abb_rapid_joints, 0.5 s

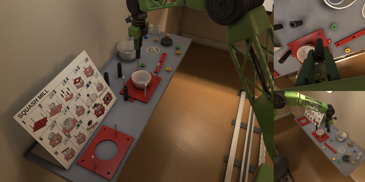R joints 16 39 78 0 63 -18, 923 -249 182, 0 1 -100, 2 -100 -1, 21. Torso joints 549. Base. Camera 372 543 855, 40 -57 -72, -81 -58 1
MoveAbsJ [16.2,38.6,78.2,0.3,63.3,-17.6], vmax, fine, tool0;
g_MoveTo 21.2;
Set_torso [549.0];
Set_base [0.0,0.0,0.0];

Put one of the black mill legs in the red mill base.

MoveAbsJ [16.2,41.1,82.1,0.3,56.9,-17.6], vmax, fine, tool0;
g_MoveTo 0.0;
Set_base [0.1,0.0,0.0];
